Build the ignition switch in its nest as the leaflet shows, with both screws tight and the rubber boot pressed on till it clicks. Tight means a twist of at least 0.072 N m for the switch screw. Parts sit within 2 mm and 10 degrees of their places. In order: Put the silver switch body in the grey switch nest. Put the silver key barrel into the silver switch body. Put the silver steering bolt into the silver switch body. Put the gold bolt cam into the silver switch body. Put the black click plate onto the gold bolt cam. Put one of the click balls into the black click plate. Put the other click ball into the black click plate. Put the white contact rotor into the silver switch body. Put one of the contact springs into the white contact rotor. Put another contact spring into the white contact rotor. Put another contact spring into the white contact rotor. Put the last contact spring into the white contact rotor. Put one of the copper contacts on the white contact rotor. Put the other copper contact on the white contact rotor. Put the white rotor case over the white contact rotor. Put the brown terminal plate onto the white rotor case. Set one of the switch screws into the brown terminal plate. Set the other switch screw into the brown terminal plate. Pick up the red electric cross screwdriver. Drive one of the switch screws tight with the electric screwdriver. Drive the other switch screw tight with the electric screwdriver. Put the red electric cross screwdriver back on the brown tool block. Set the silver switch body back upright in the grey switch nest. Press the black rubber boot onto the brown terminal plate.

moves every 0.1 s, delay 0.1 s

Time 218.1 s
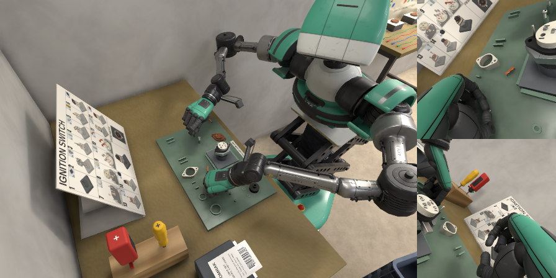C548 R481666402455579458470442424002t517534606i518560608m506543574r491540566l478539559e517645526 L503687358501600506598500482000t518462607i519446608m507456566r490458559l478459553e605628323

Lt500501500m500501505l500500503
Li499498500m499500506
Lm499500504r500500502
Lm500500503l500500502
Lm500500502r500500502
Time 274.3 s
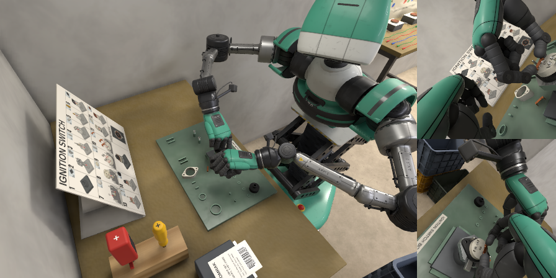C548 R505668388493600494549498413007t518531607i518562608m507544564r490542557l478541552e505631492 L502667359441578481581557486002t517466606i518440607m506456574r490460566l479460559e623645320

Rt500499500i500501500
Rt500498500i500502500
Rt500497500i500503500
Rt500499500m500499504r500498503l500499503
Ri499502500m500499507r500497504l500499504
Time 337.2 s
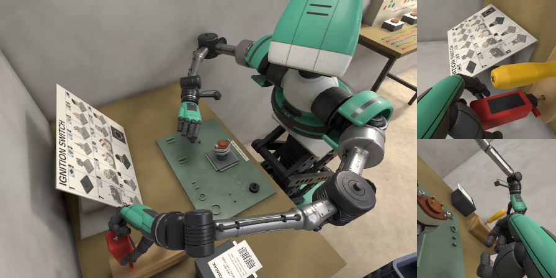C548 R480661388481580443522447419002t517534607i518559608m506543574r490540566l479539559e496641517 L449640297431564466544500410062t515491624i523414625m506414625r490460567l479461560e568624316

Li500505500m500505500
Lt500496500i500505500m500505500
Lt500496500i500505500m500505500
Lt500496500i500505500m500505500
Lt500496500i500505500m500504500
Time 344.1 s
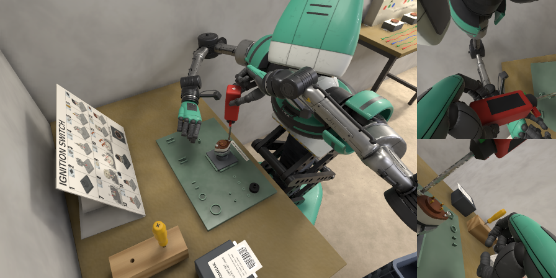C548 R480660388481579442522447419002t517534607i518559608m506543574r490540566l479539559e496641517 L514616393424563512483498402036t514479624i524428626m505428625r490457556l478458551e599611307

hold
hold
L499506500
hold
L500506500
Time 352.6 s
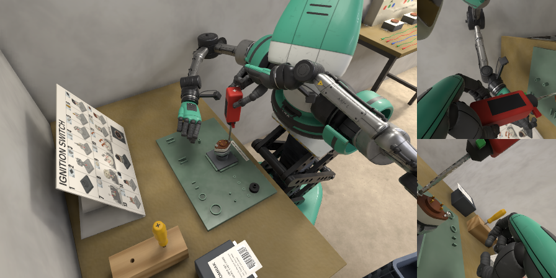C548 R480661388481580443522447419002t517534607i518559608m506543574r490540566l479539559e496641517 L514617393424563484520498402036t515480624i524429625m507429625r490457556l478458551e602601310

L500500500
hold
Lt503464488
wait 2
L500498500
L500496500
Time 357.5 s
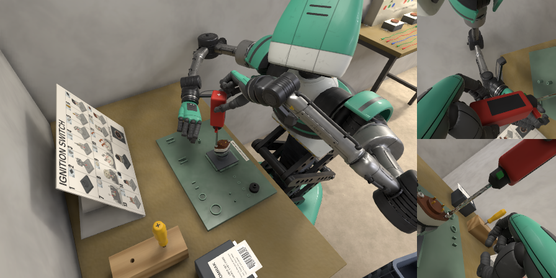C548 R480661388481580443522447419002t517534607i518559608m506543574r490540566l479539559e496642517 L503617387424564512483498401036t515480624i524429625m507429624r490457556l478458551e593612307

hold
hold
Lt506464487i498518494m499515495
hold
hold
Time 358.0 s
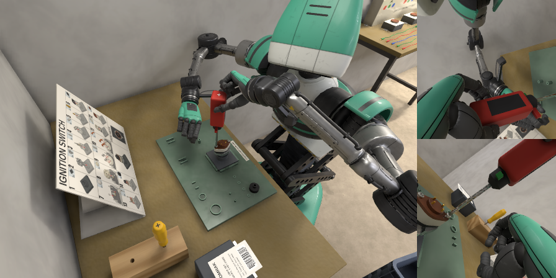C548 R480661388481579442522447419002t517534607i518559608m506543574r490540566l479539559e496642517 L503617387424564512483498401036t515480624i524429625m507429624r490457556l478458551e593612307

hold
hold
hold
hold
Lt507464488m499515495
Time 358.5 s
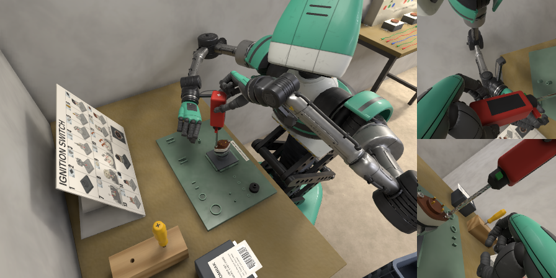C548 R480660388481579442522447419002t517534607i518559608m506543574r490540566l479539559e496642517 L503617387424564512483498401036t515480624i524429625m507429624r490457556l478458551e593612307

hold
hold
hold
hold
L500505500
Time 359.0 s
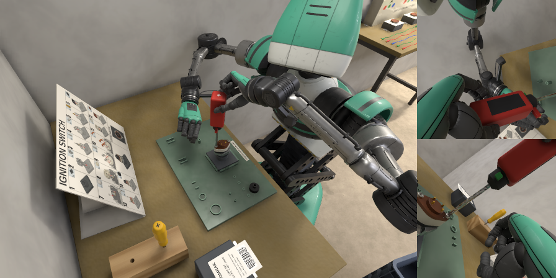C548 R480660388481579443522447419002t517534607i518559608m506543574r490540566l479539559e496642517 L503617387424564511483498401036t515480624i524429625m506429624r490457556l478458551e593612307

hold
hold
hold
hold
hold
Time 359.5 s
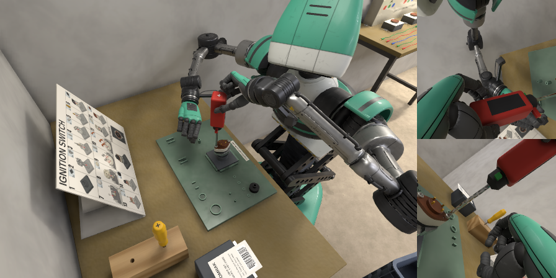C548 R480660388481579443522447419002t517534607i518559608m506543574r490540566l479539559e496642517 L503617387424564511483498401036t515480624i524429625m506429624r490457556l478458551e593612307

hold
hold
hold
hold
hold
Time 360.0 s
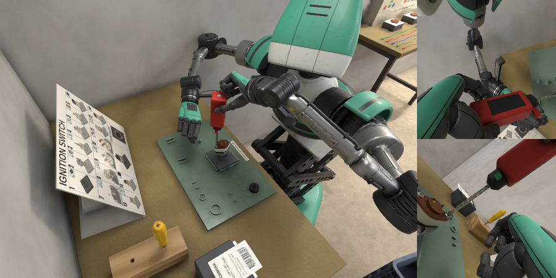C548 R480660388481579443522447419002t517534607i518559608m506543574r490540566l479539559e496642517 L503617387424564511483498401036t515480624i524429625m506429624r490457556l478458551e593612307

hold
hold
hold
hold
hold
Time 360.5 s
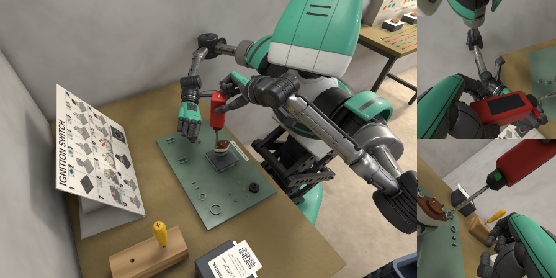C548 R480660388481579443522447419002t517534607i518559608m506543574r490540566l479539559e496642517 L503617387424564511483498401036t516480624i524429625m506429624r490457556l478458551e593612307

hold
hold
L499505501
hold
hold
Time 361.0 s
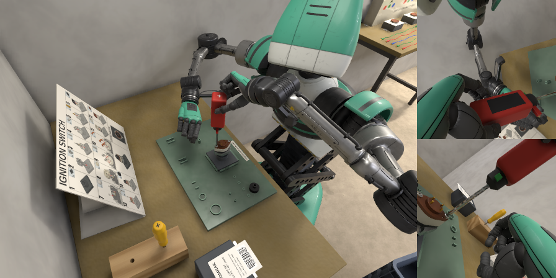C548 R480660388481579443522447419002t517534607i518559608m506543574r490540566l479539559e496642517 L503617386423563510485497401036t518479624i523428625m506429625r490457556l478458551e594612307

hold
Lt501466489i498522494
hold
hold
hold
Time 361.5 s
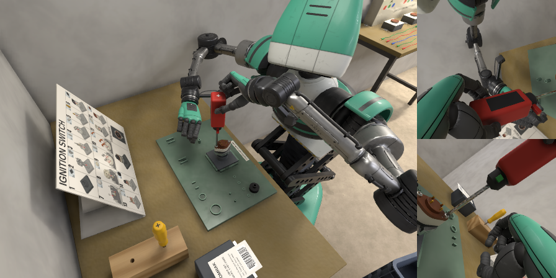C548 R480661388481580443522447419002t517534607i518559608m506543574r490540566l479539559e496642517 L503617386423563509485497401035t518478624i522427626m506429625r490457556l478458551e594612307

Lt500467489
hold
L501506501
hold
hold
Lt499467489m500516493
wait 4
Lt498467490
hold
hold
L500506501
hold
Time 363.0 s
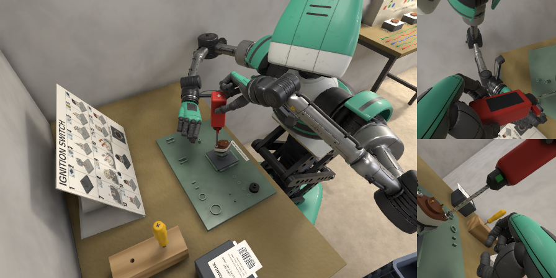C548 R480660388481579442522447419002t517534607i518559608m506543574r490540566l479539559e496642517 L503617386423563510485497401036t517478624i522427626m505429625r490457556l478458551e594612307

hold
hold
Lt498467489m501517493
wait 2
L500505501500500499500
L500505502500497499500t497467490i500521494
L500503502500493499500
L500502502500490499500
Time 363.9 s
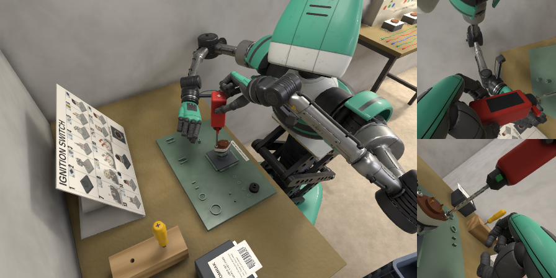C548 R480661388481580443522447419002t517534607i518559608m506543574r490540566l479539559e496642517 L503617387423563507489498401036t516479624i522427626m506428625r490457556l478458551e595612307

L500501502499487499500
L500500502499487499500e505483505
L500499501500489499500t500464488i498518495m499515495
L500498500500493500500
L500499500499496500500
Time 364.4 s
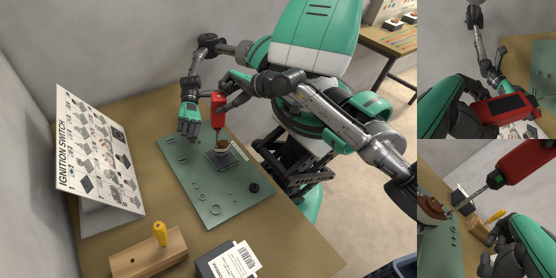C548 R480660388481579442522446419002t517534607i518559608m506543574r490540566l479539559e496641517 L503617387424565492509498400036t514480625i523430625m507430624r490457556l478458551e597605309

hold
hold
hold
L501499500499498501500
L501499500499496500500
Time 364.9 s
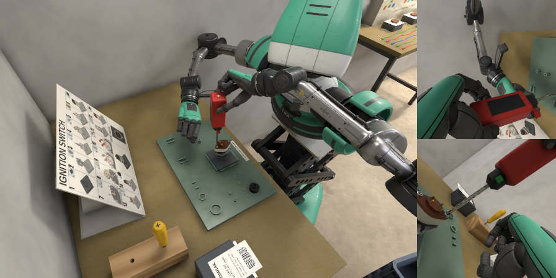C548 R480661388481580443522447419002t517534607i518559608m506543574r490540566l479539559e496641517 L503617387424564488514498401036t514480625i523429625m506429625r490457556l478458551e597604310

L501499500499495500500
L501499500499495500500
Lt502464488
hold
hold
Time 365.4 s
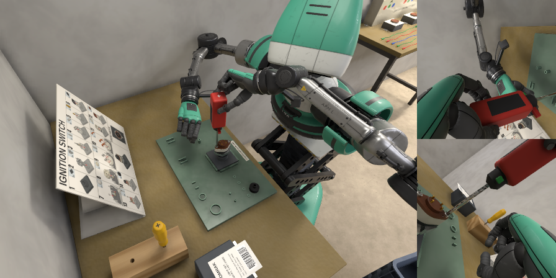C548 R480661388481580443522447419002t517534607i518559608m506543574r490540566l479539559e496641517 L503617387425564483520497402036t514480625i523429625m506429625r490457556l478458551e597602310

L501499500500499500500
L500499501500497500500
L500499501499496500500
L501499501499497500500
L501499500499498500500
L501499500
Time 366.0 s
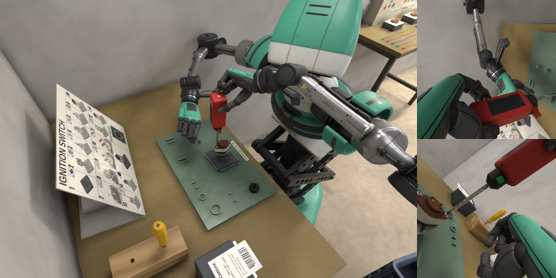C548 R480661388481580443522447419002t517534607i518559608m506543574r490540566l479539559e496641517 L503617387426564480524498403036t514480625i523429625m506429625r490457556l478458551e597600311

hold
hold
hold
L501499500500498500500
L501499500500497500500
L501499500500496500500
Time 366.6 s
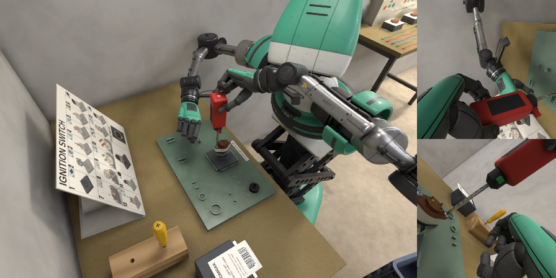C548 R480661388481580443522447419002t517534607i518559608m506543574r490540566l479539559e496641517 L503617387426564478527498404036t514480625i523429625m506429625r490457556l478458551e597600311

L500499500499496500500
hold
hold
L501499500t503463488
hold
hold
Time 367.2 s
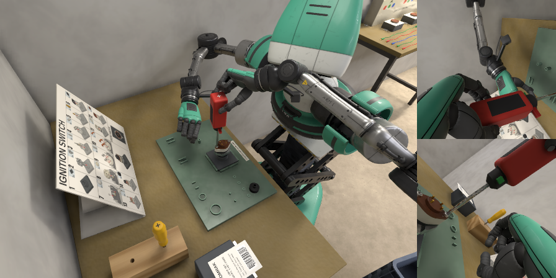C548 R480661388481580443522447419002t517534607i518559608m506543574r490540566l479539559e496641517 L503617387427564475530497405036t514480625i523429625m506429625r490457556l478458551e597599312

L500497500
L500496500
L500494500
L501493500e502495502
Le502495502
hold
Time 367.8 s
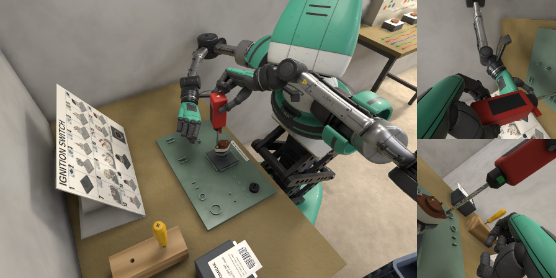C548 R480661388481580443522447419002t517534607i518559608m506543574r490540566l479539559e496641517 L503617387428564475530497405036t516480625i524429625m507429625r490457556l478458551e597598312

L502494501
hold
hold
L501488499
L499482495500499500500
L492483484500498500500
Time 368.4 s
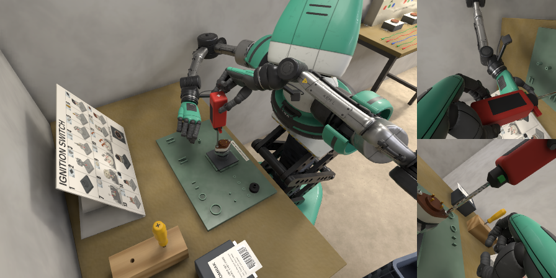C548 R480661388481580443522447418002t517534607i518559608m506543574r490540566l479539559e496641517 L503614386427564475530497405036t516480625i524429625m507429625r490457556l478458551e597598312

L484490473
L476495461500497500500e500510495
L474494454499496501500e501510495
L473495451t497465487e498510496
L472497451498496501500t493465487i498521494e495509497
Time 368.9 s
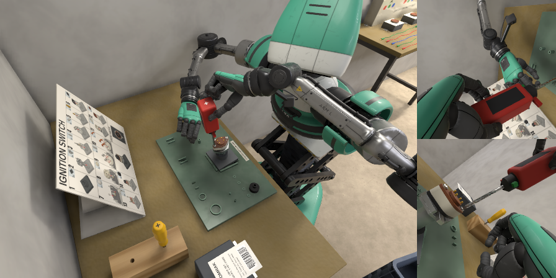C548 R480661388481580443522447418002t517534607i518559608m506543574r490540566l479539559e496641517 L492610369428564473533498406036t519479625i523427625m506429625r490457556l478458551e597603310

L471505453499497499500e493510497
L470507453499497499500t501465488i498519495e490510498
L470505453499497500500e490508499
L471503453499497500500t505465488m499517494e486506501
L472501453499497500500e484506502
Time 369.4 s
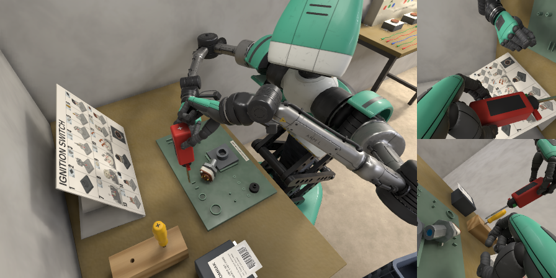C548 R480661388481580443522447418002t517534607i518559608m506543574r490540566l479539559e496641517 L477613345430564469537497407036t512479624i523429625m506428625r490457556l478458551e591607309

L472502453499497500500e483506503
L471501453499497501500e480504505
L471501453e477504507
L471501453499498501500t505465488e473504509
L471500453499497501500e469503513
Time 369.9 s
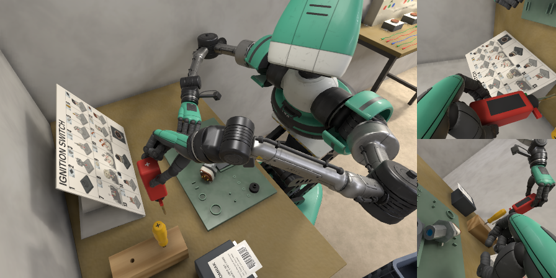C548 R480661388481580443522447418002t517534607i518559608m506543574r490540566l479539559e496641517 L462614320431564467541496409036t513479625i523429625m506428625r490457556l478458551e580610312

L472500454499497500500e465500519
L473501457499497500500
L479503466
L486508478499498501500
L493511489
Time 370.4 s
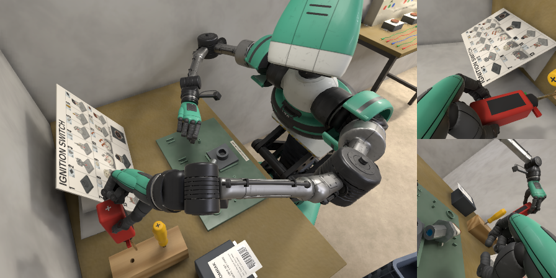C548 R480661388481580443522447418002t517534607i518559608m506543574r490540566l479539559e496641517 L450617299432564464544496410036t515479625i523428625m506429625r490457556l478458551e562611323

L498511497
L501507500
hold
hold
hold
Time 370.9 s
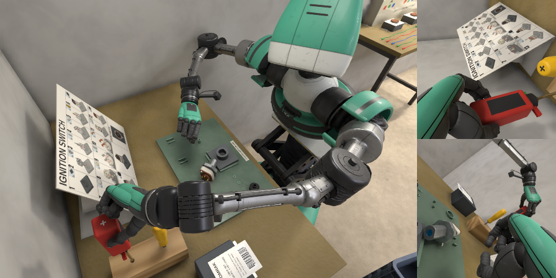C548 R480661388481580443522447418002t517534607i518559608m506543574r490540566l479539559e496641517 L448621297432564463545496411036t515479625i523428625m506429625r490457556l478458551e563613322

hold
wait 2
L501497501
L501497501501500500500
hold
hold
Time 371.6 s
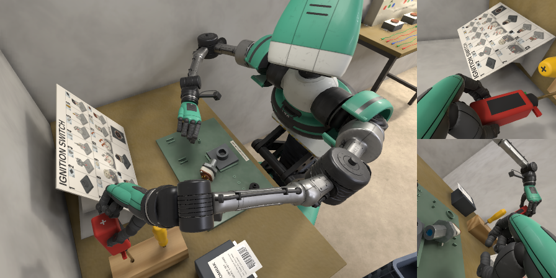C548 R480661388481580443522447418002t517534607i518559608m506543574r490540566l479539559e496641517 L448621298432564463545497411036t515479625i523428625m506429625r490457556l478458551e562613322

L499501501
L498503502
L498504502
L499503502
L500504501
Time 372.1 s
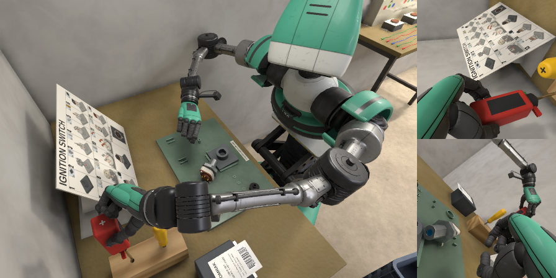C548 R480661388481580443522447418002t517534607i518559608m506543574r490540566l479539559e496641517 L447623298432564463545497411036t515479625i523428625m506429625r490457556l478458551e562613322

L500504501
L500504501
L500504501
L501504501
L501504501
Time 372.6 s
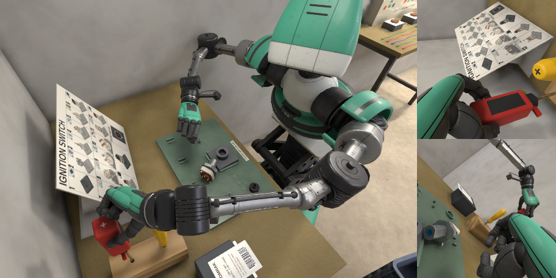C548 R480661388481580443522447418002t517534607i518559608m506543574r490540566l479539559e496641517 L447626298432564463545497411036t515479625i523428625m506429625r490457556l478458551e563615321

L501502500
hold
Lt504465487
hold
hold
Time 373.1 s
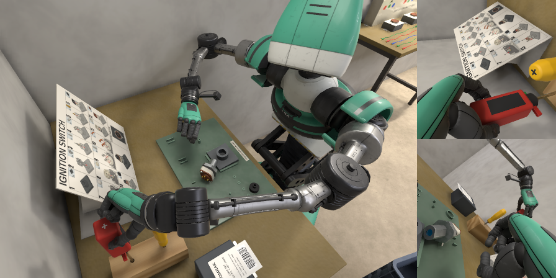C548 R480661388481580443522447418002t517534607i518559608m506543574r490540566l479539559e496641517 L447626298432564463545497411036t515479624i523428625m506428625r490457556l478458551e563616321

L503504500500501501500
L506509500500502503500
L506516500500502502500
L503524499e510510492
L499531499500501499500
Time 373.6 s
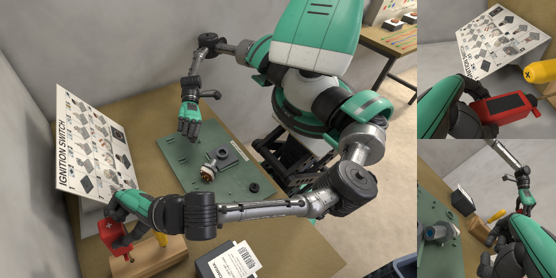C548 R480661388481579442522447419002t517534607i518559608m506543574r490540566l479539559e496641517 L449632298430562465543497410036t516479624i523428625m506429625r490457556l478458551e567619317

L499520500
L502512501
L502506501
L501504501
L500505501
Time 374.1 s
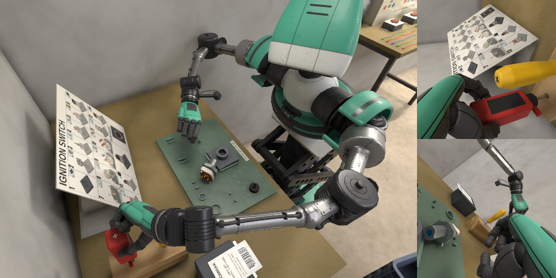C548 R480660388481579443522447419002t517534607i518559608m506543574r490540566l479539559e496641517 L449639298430562465543498410036t516479624i523428625m506429625r490457556l478458551e569622315

hold
hold
hold
L501499501t501481496i499510498m500509497
Lt499500500i500501500m500501500
Lt500501500i500499500m500499500
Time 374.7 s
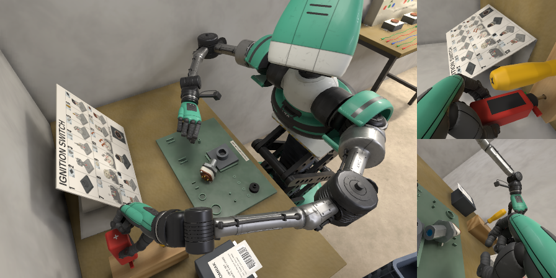C548 R480661388481580443522447418002t517534607i518559608m506543574r490540566l479539559e496641517 L448640298430562465543498410037t516480624i523428626m506428625r490457556l478458551e569623315

Lt500501500i500498500m500498500
Lt500501500i500498500m500498500
Lt500502500i500497500m500497500
Lt500507500i500492500m500492500r500502504l501502502
Lt500509500i500490500m500489500r500501503l500501503
Li500493500m500493500r500502506l501502505
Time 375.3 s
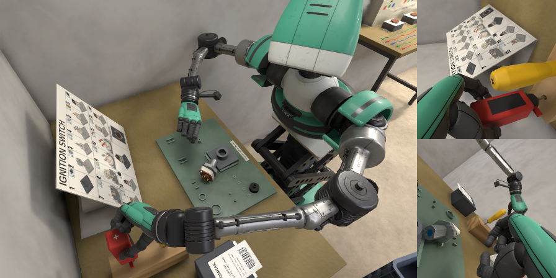C548 R480661388481580443522447419002t517534607i518559608m506543574r490540566l479539559e496641517 L448640298430562465543498410051t516487625i523421626m506421626r490458558l478459552e569623315

Lt499503500r500501504l500500504
Lr500500504l500500502
Lr500500502l500500502
Lt500499500r500500502
Lr500500502
Lr500500502l500500501
